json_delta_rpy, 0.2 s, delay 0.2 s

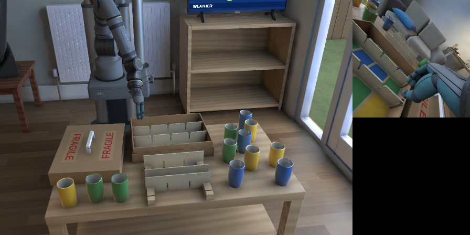R 394 134 577, 8 0 -100, 100 2 8, 20, tips 13 23 104, 18 55 105, 4 55 105. Base. Camera 1612 117 1256, -86 12 -49, 14 99 0

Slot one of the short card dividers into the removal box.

{"arm": {"position": {"x": 0.4, "y": -0.1, "z": -0.1}}, "base": {"forward": 7.9, "left": 2.8, "turn_left": 0.0}}
